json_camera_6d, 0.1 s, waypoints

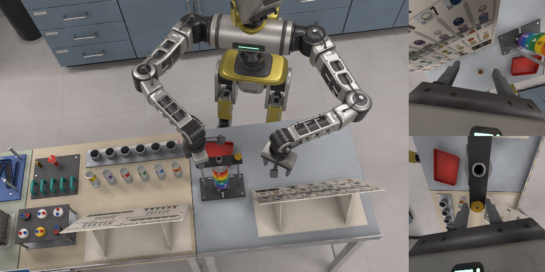R -18 88 1492, 8 48 87, 33 81 -48, 38. L 258 112 1498, 8 48 88, -86 -41 31, 74. Base. Camera 1625, -8 -48 -88
{"right": {"position": [-0.018, 0.088, 1.492], "rotation": [0.940, -0.327, 0.094, 0.331, 0.814, -0.477], "gripper": 0.038}, "left": {"position": [0.258, 0.112, 1.498], "rotation": [-0.508, 0.776, -0.375, -0.858, -0.414, 0.305], "gripper": 0.074}, "base": [0.000, 0.000, 0.000]}

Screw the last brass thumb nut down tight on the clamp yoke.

{"right": {"position": [-0.018, 0.088, 1.492], "rotation": [0.905, -0.402, 0.138, 0.418, 0.780, -0.466], "gripper": 0.038}, "left": {"position": [0.258, 0.112, 1.497], "rotation": [-0.509, 0.776, -0.372, -0.857, -0.415, 0.306], "gripper": 0.074}, "base": [0.000, 0.000, 0.000]}
